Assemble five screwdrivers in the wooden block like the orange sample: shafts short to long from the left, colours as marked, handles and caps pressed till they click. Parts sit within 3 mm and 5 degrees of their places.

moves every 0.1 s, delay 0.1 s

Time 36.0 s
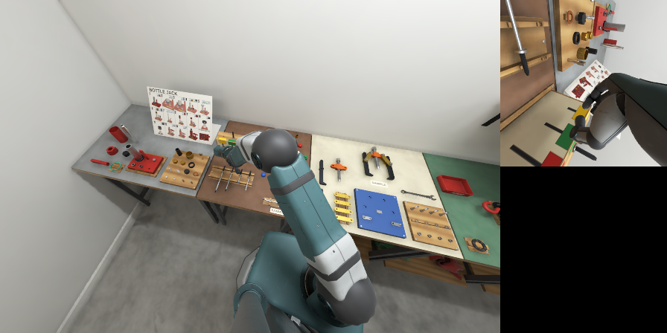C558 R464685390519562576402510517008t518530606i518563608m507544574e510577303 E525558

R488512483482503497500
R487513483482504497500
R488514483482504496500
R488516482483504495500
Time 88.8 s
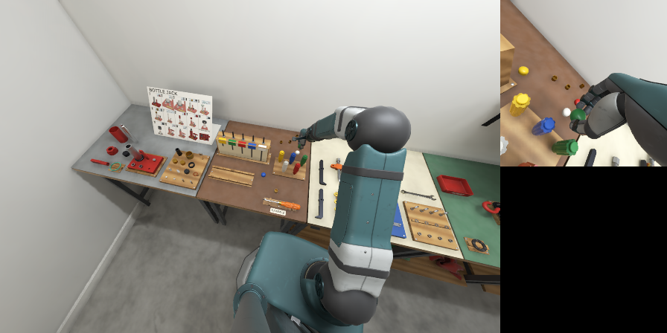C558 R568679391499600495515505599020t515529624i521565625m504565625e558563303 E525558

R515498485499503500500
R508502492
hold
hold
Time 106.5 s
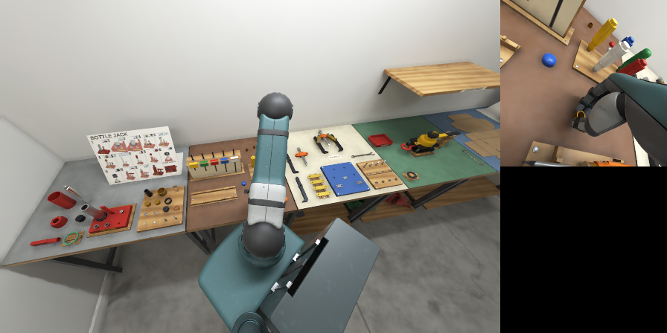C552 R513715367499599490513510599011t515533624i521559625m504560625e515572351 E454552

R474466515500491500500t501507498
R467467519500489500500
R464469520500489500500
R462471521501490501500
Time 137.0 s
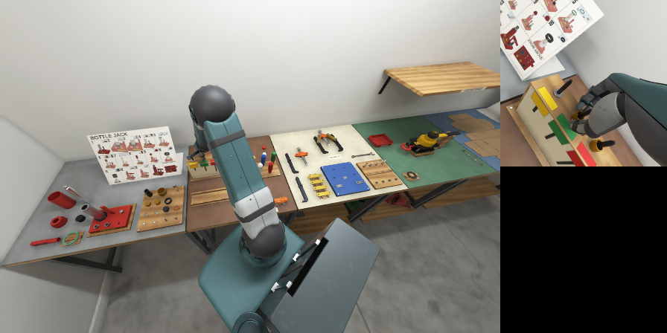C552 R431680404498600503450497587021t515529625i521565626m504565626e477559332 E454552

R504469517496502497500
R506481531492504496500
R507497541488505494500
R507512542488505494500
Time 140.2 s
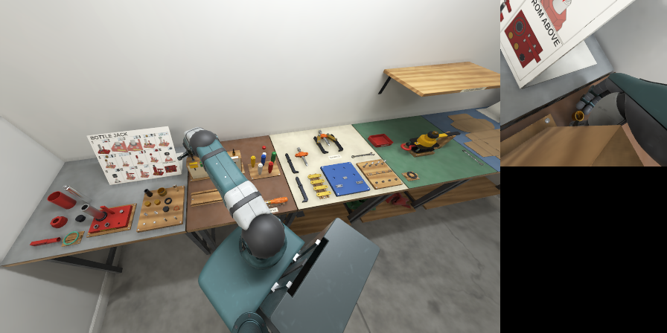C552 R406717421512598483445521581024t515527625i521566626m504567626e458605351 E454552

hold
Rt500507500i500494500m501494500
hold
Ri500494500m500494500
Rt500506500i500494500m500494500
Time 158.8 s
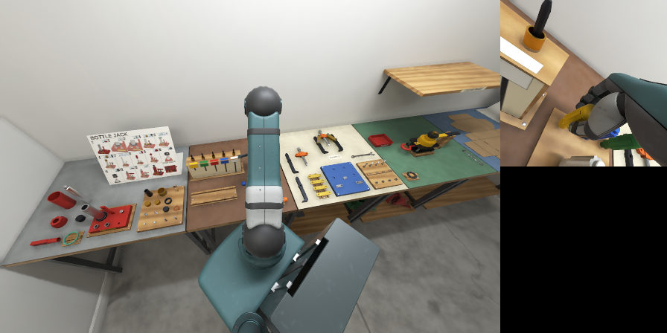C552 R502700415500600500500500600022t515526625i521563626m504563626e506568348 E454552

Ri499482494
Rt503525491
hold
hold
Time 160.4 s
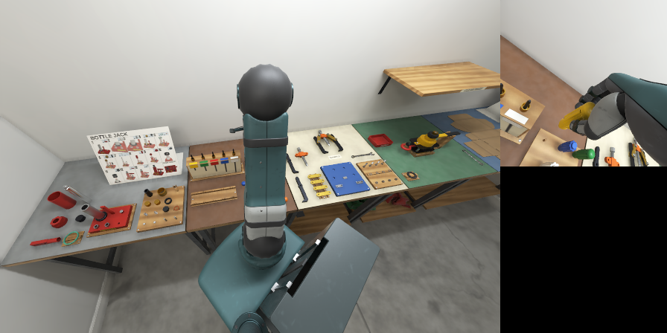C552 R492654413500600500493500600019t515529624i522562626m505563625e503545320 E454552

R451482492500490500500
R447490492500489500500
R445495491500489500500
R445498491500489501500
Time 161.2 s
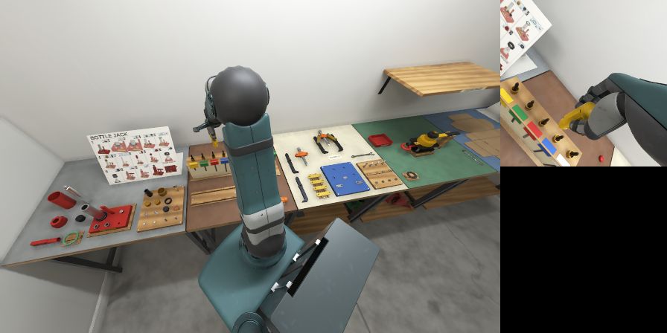C552 R449646406500600500460500592019t515529624i522562626m505563625e492543314 E454552

R445500490500490501500
R447502491500490500500
R451506491500491500500
R462509492500494501500
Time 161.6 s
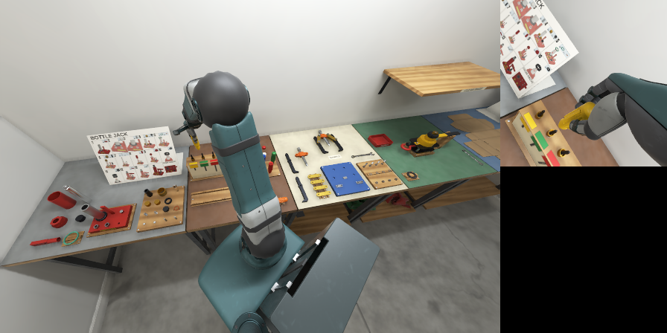C552 R426647403501600500447500585019t515529624i522562626m505563625e485546317 E454552

R475510495500496501500
R488507497
R496503498
hold
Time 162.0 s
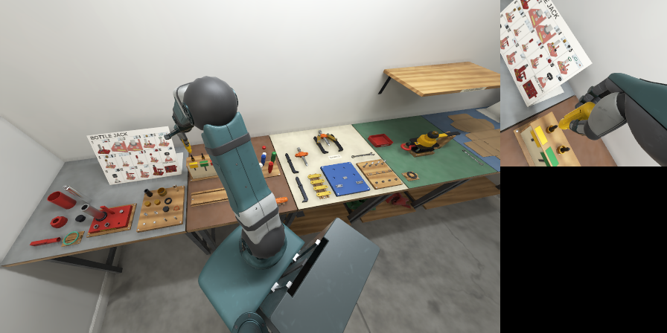C552 R417650401500600500443500582019t515529624i522562626m505563625e479549319 E454552

hold
R500507500
R499515500
R499515501
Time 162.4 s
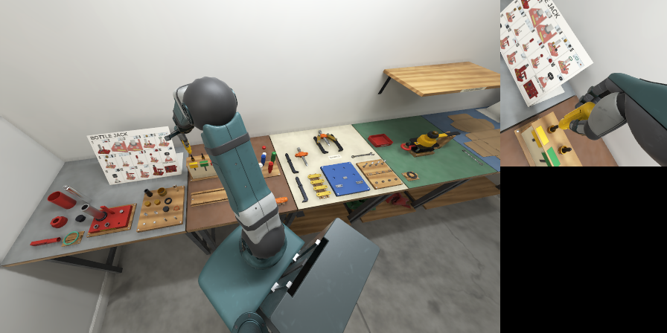C552 R416652401500600500443500582019t515529624i522562626m505563625e478550320 E454552

R500511500
R501505500
hold
R500500500
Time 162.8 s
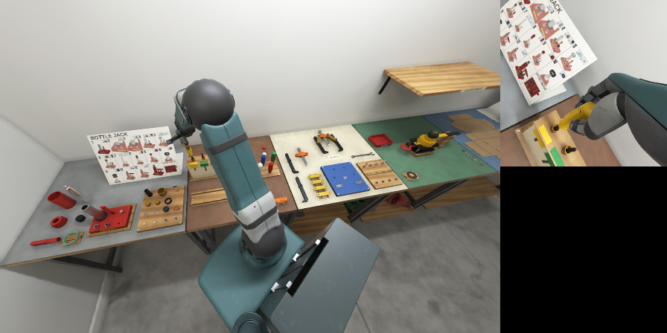C552 R416656401500600500443500582019t515529624i522562626m505563625e477551322 E454552

hold
R500502500
R500511500
R500521500
R500522500
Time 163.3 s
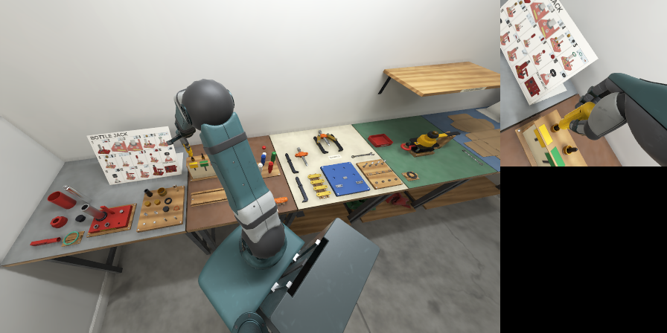C552 R416658401500600500443500582019t515529624i522562626m505563625e476552323 E454552

R500516500t503519494i498486495m500494498
R500508499t501507499i499495499m500498500
Rt500499500i500501500m500501500
Rt500497500i501503500m500503500
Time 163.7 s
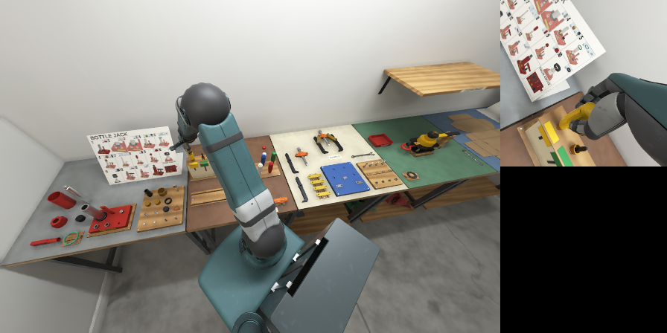C552 R416665401500600500443500582020t516528624i521563626m504563625e474555326 E454552

Rt500496500i501505500m500505500
Rt500494500i500509499m500508500
Rt500497500i499506499m500505500
Ri499503500
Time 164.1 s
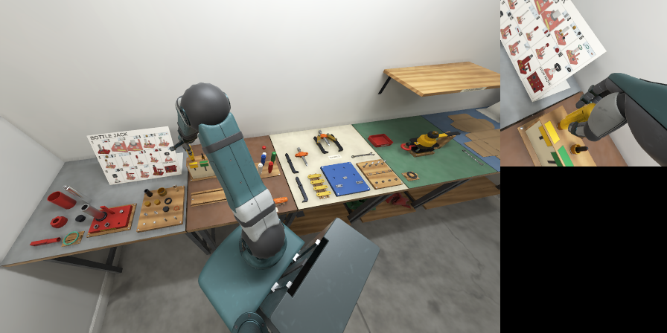C552 R416666401500600500443500582030t515524624i522568626m504568625e474555326 E454552

Ri499500500
hold
hold
hold
hold
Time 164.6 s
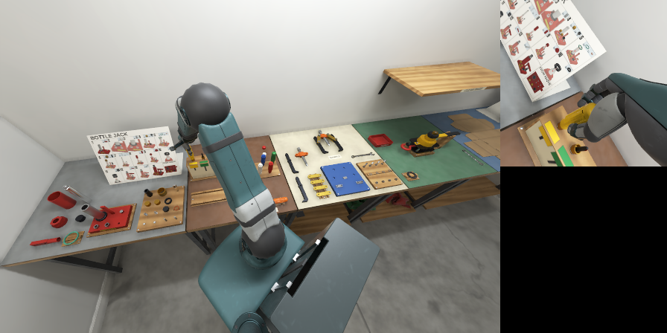C552 R416666401500600500443500582034t515522624i521571625m504571625e474555326 E454552

R500484500t500499500i500502500m500502500
R500468500
R501464499
R501470499t500499500
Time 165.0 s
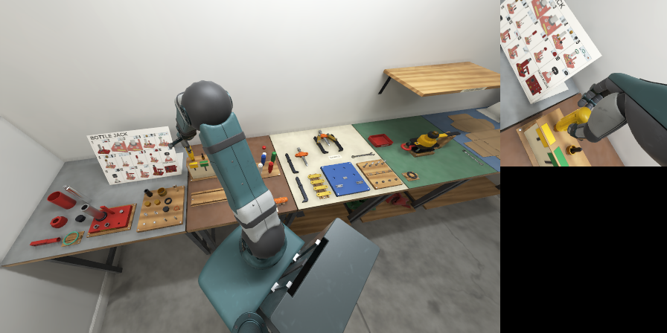C552 R416659401500600500443500582035t515522624i521572625m504572625e476552323 E454552

R500483500
R500494500
hold
Rt500506500i500495500m500494500
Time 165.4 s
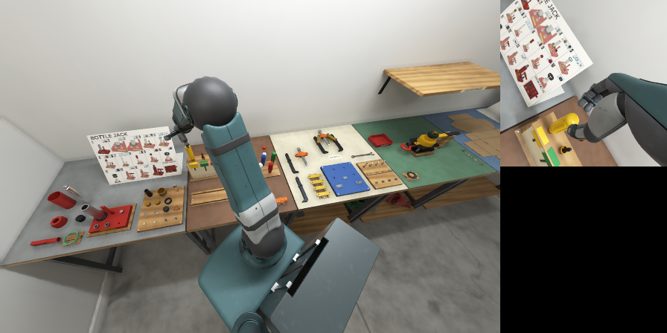C552 R416651401500600500443500582037t515521624i521573625m504573625e479549319 E454552

Rt500512500i500488500m500488500
Ri500488500m500488500
Rt500510500i500489500
Rt501511497i500493498m500496499
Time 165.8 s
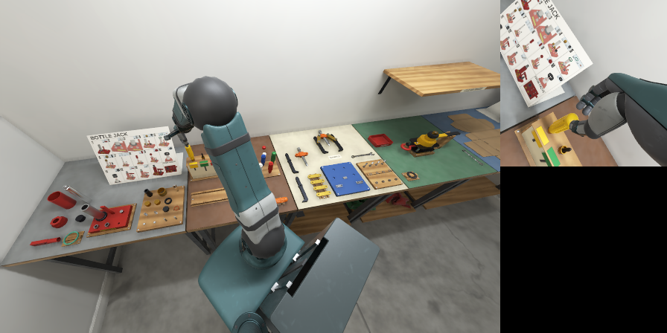C552 R416651401500600500443500582018t515530624i521563625m504563625e479549319 E454552

Rt500502500i500497500m500497500
Rt501510496i499492497m500496498
Rt503525488i499482492m500490495
Rt500503499i500498499m500498499
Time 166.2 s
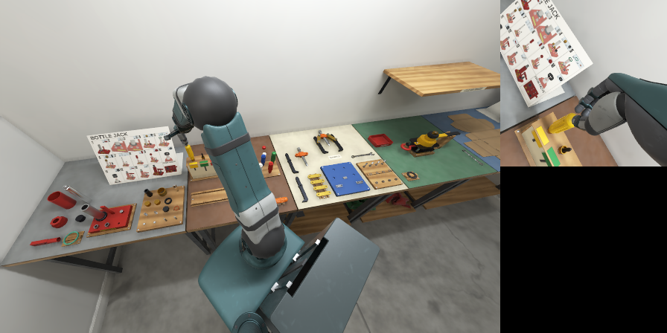C552 R416651401500600500443500582004t516538623i521556625m504558625e479549319 E454552

Rt501504499i500497499m500499500
Rt500490503i499505502m500505503
Rt500494502i500502501m500503502
R500501500t500495502i500503501
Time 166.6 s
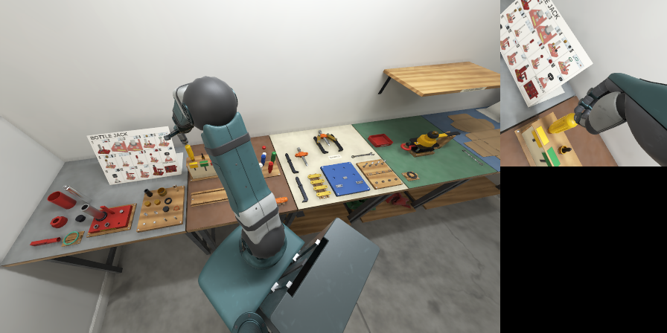C552 R416651401500600500443500582000t516542622i521554624m504555623e479549319 E454552

R500506500t501510497i500494498m500497499
R500512500t502522491i499487494m500493497
R500514500t503524489i499485493m500492496
R500514500t500492503i500504502m500504502
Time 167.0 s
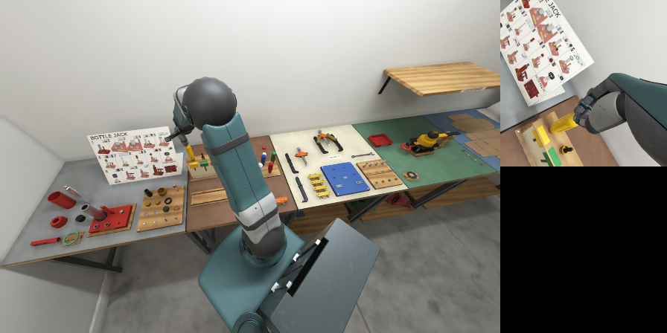C552 R416653401500600500443500582000t516544621i521553624m504554624e478550320 E454552

R501514499t500490503i500506502
R501518499t500490503i500506502
R501519500t500493502i500507502m500506503
R501519499t500492503i500507503m500507504
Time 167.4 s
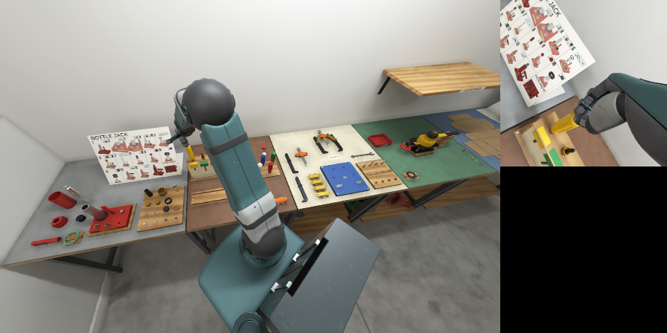C552 R416655402498600501443498582000t515541622i521553623m504552622e477551322 E454552

Rt501498501i500503502m500504503
Rt502507497i500497499m500500501
R501517499t503512495i500494497m500499500
R501505499t502508498i500498499m500501501
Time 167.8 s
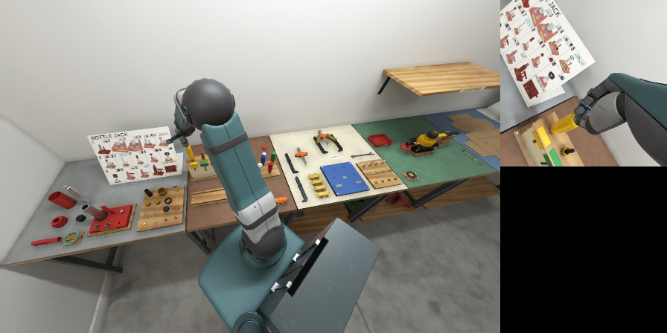C552 R416655402499600501443498582000t514541622i521552623m505552622e477551322 E454552

R504493499t501496501i500506501m500508502
R518488496499502499500t500480503i501518503m500519503
R536489491500505500500t500479503i500517502m500517502
R546499488500507500500
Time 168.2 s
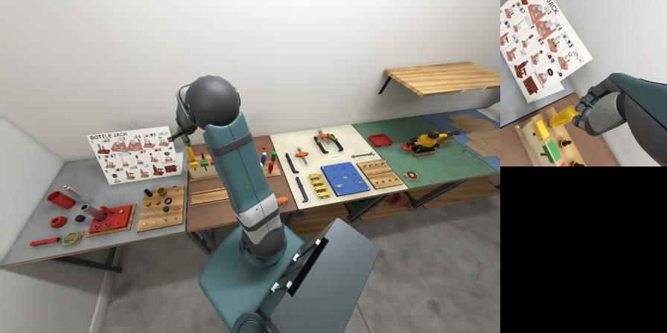C552 R422652399500600500444500583016t515533624i522563625m504564625e480549319 E454552

R549510489500507500500
R550516490500508500500
R551516490500508499500
R551516489500508499500
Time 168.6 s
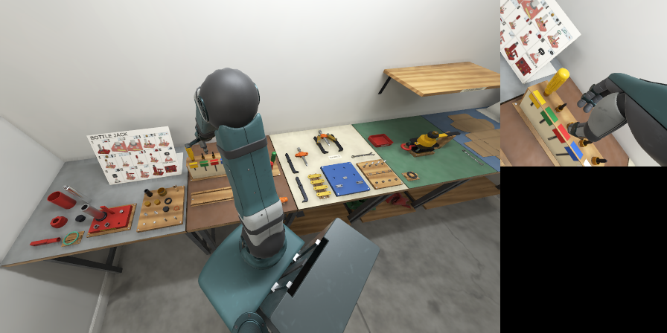C552 R443656394499600500455499589033t515522625i521571626m504571625e489544313 E454552

R550517490500509500500
R549519490499510500500
R549520490499510499500
R548524491500510499500
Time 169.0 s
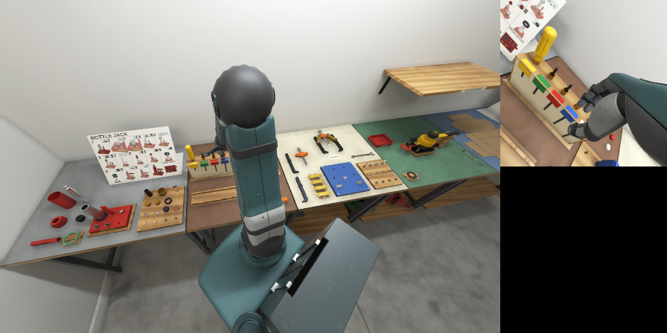C552 R464664389499600500468500595034t515522625i521571626m504571625e494542312 E454552

R545530491500510499500
R539537492500509499500
R533541494500508499500
R526546496500506499500
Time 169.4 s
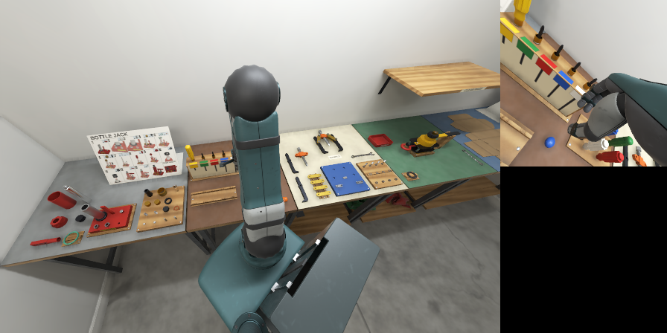C552 R482678385500600500481500598034t515522625i521571626m504571625e498545319 E454552

R519549497500504500500
R512550498500503500500
R507547499
R503538499
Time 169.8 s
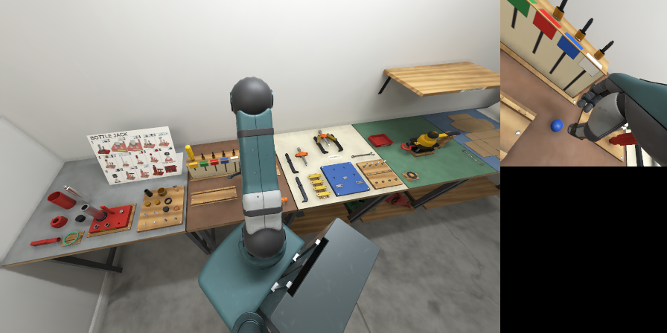C552 R488700383500600499487501599034t515522625i521571626m504571625e498558338 E454552

R501527499
R500514500
hold
hold
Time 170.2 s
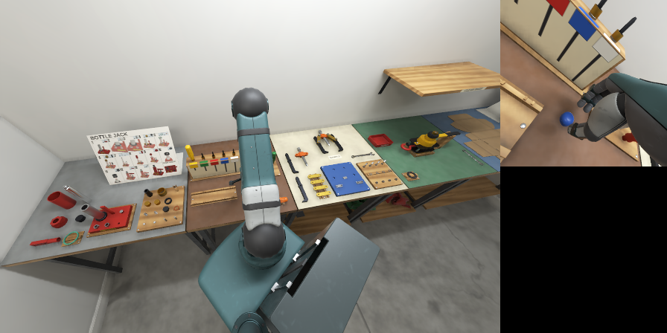C552 R489709384500600500487500599034t515522625i521571626m504571625e497569349 E454552

hold
hold
R498509500500499500500
R495518500
R496520501
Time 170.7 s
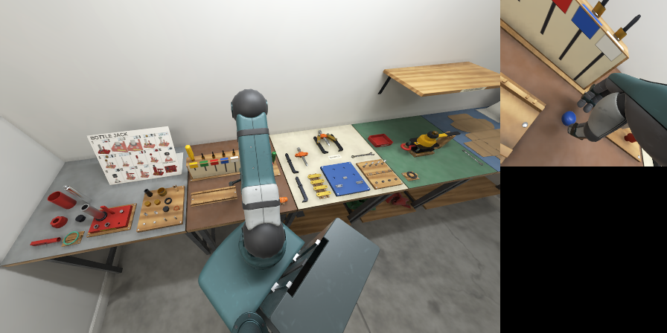C552 R488713384500600500486500599034t515522625i521571626m504571625e496573351 E454552

R499517500
R500509500
hold
hold
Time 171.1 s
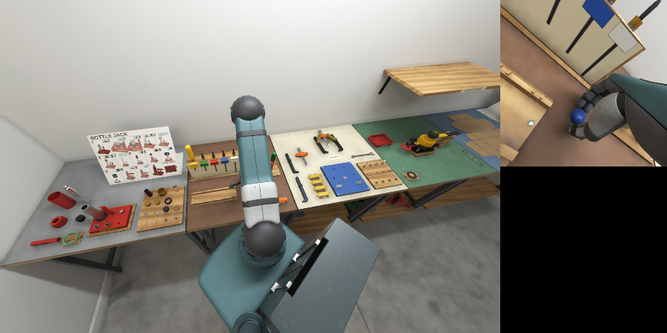C552 R487718384500600500486500599034t515522625i521571626m504571625e495577354 E454552

Rt500508500i500495500m500495500
hold
Ri500494500m500495500
Rt500506500i500494500m500495500
Rt500500499i500499500m500495500
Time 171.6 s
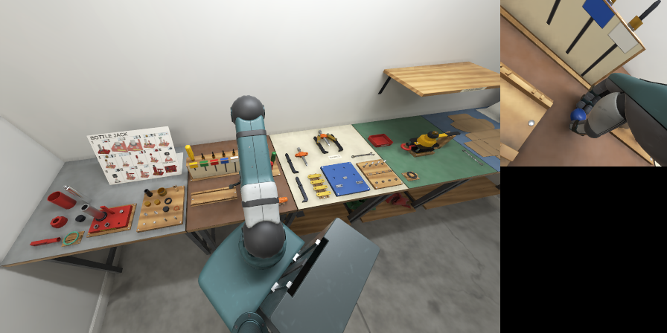C552 R487718384500600500486500599023t515529625i521566626m504566626e495577354 E454552

Rt500504499i500498499m500499499
Rt501508498i500496499m500499499
Rt501511498i500495499
Rt501508498
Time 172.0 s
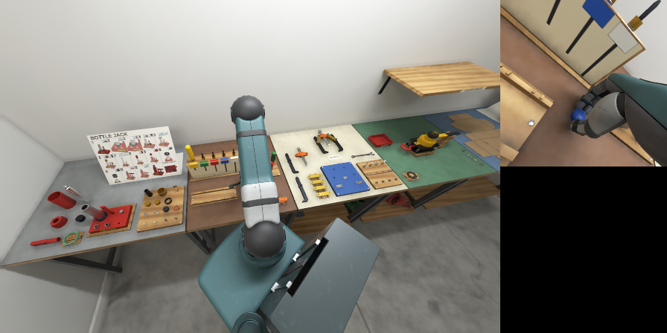C552 R487718384500600500486500599021t515529625i522565626m504565625e495577354 E454552

Rm500498499
hold
hold
R500488500
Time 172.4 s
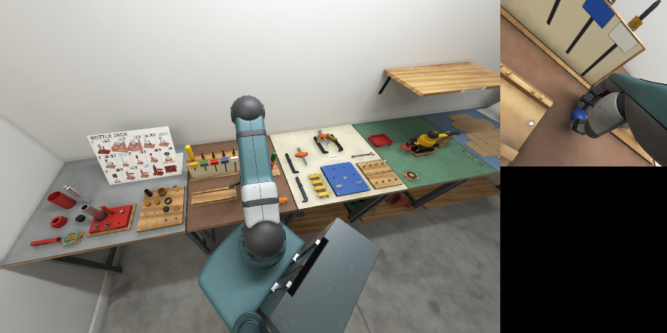C552 R487718384500600500486500599021t515530625i522565626m504566625e495577354 E454552

R502474502t501508498i499494498
R508465509500502500500m500497499
R514461516500504500500
R520462523500506500500
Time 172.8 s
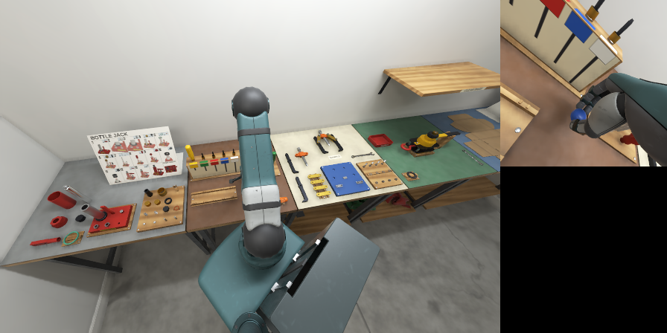C552 R490706386500600500489500599020t515530625i521565625m504565625e497568348 E454552

R524465527500507500500
R526468529500507500500t501509498
R528470531500507500500
R529472532500506500500
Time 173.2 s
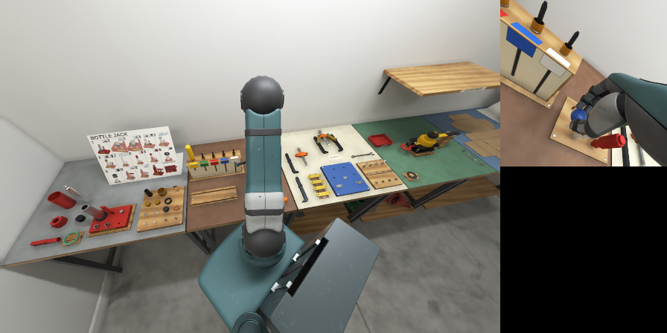C552 R500691398500600500499500600020t515530625i521565625m504565625e504557338 E454552

R529474532500506500500
R529477531500506500500
R528480529500505500500
R523489523501504500500
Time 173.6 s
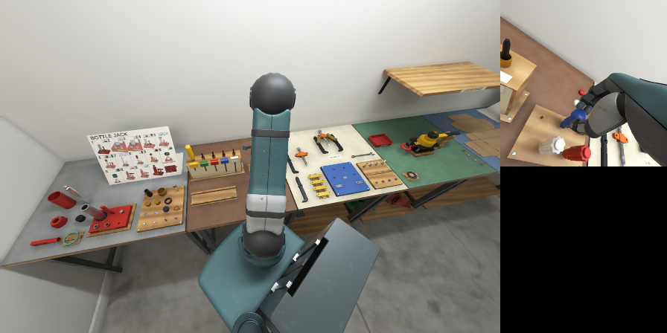C552 R514679413500600499509501600020t515530625i521565625m504565625e510554334 E454552

R516498516501503500500
R509502509
hold
hold
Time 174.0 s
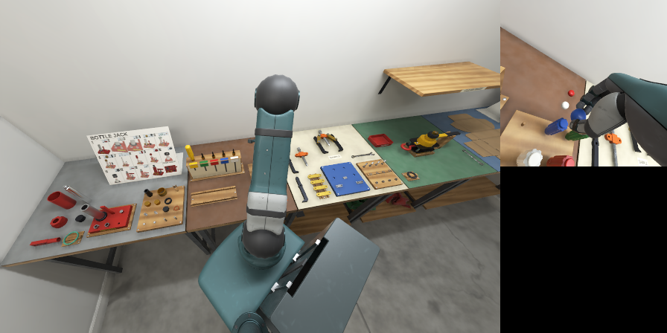C552 R518679418500600500512500599020t515530625i521565625m504565625e512556336 E454552

hold
R500512500
R500525500
R500527500
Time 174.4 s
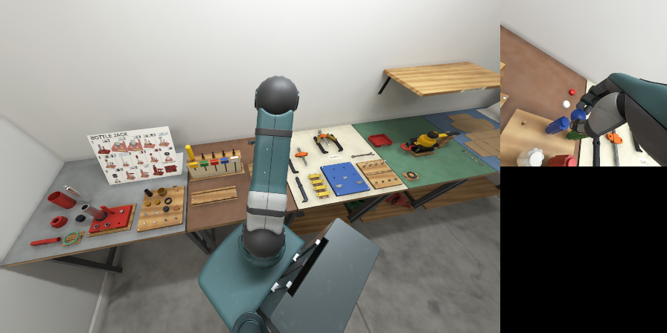C552 R518682418500600500512500599020t515530625i521565625m504565625e512557338 E454552

R500522500
R500516500
R500511500
R500506500
